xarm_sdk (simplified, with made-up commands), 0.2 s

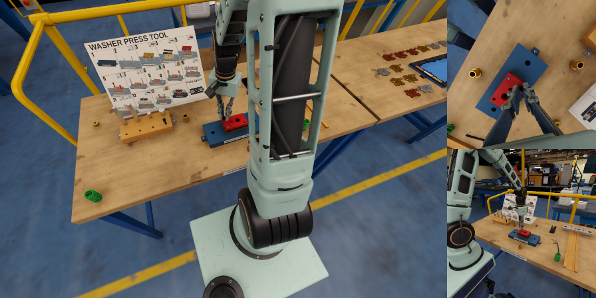R 448 -61 93, 0 1 -100, 63 78 1, 11. Base. Camera -16 112 624, 50 -18 -85, -34 -94 0
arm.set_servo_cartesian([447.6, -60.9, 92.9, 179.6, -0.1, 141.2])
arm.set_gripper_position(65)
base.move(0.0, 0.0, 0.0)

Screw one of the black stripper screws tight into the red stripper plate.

arm.set_servo_cartesian([447.4, -61.1, 89.9, 179.9, -0.5, 115.4])
arm.set_gripper_position(41)
